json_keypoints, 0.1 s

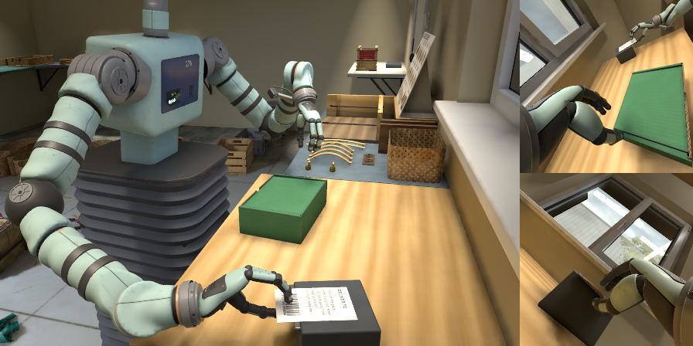R 523 -469 878, 80 32 -50, 46 19 87, 24, tips 13 21 104, 18 58 105, 3 57 105. L 425 56 962, -5 -18 -98, -74 67 -9, 40, tips 13 -13 104, 18 -66 105, 4 -66 105. Base. Camera 688 -958 1279, -34 87 -35, 93 35 -2
{"right": {"points": [426.8, -508.1, 937.9, 513.0, -473.6, 858.8, 533.4, -465.3, 896.9], "thumb": [12.5, 21.0, 104.4], "index": [17.7, 57.8, 105.2], "middle": [3.3, 57.4, 104.9]}, "left": {"points": [431.9, 78.0, 1079.8, 403.3, 76.3, 959.4, 447.6, 35.8, 964.6], "thumb": [12.7, -12.9, 104.5], "index": [17.8, -65.8, 105.3], "middle": [3.7, -65.7, 104.9]}, "base": [0.0, 0.0, 0.000]}

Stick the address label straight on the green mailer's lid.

{"right": {"points": [432.7, -505.7, 936.1, 518.7, -471.4, 856.6, 539.3, -463.0, 894.9], "thumb": [12.4, 20.8, 104.5], "index": [17.7, 58.4, 105.2], "middle": [3.4, 57.7, 104.9]}, "left": {"points": [431.6, 77.9, 1079.9, 402.9, 76.3, 959.5, 447.5, 35.6, 964.6], "thumb": [12.9, -12.6, 104.5], "index": [17.7, -65.9, 105.3], "middle": [3.7, -65.1, 105.1]}, "base": [0.1, 0.1, 0.000]}
